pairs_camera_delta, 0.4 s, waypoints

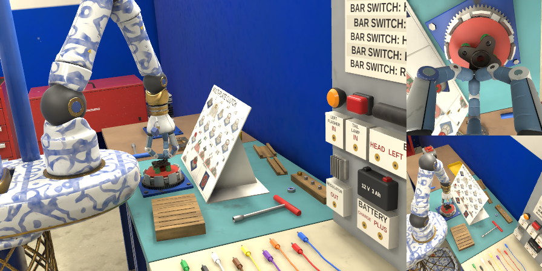R -125 74 1482, 10 96 27, -81 -9 58, 5, tips 0 -10 132, 8 5 132, -9 5 132. Base. Camera 1355, -9 -96 -28

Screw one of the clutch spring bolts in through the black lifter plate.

position x=+0 y=+1 z=+0 rotation rx=+4.8 ry=+47.6 rz=+13.8 grip=-5 thumb thumb_x=+0 thumb_y=+7 thumb_z=-4 index index_x=-8 index_y=-5 index_z=-7 middle middle_x=+10 middle_y=-6 middle_z=-8 | base forward=+0 left=+0 turn_left=+0.0
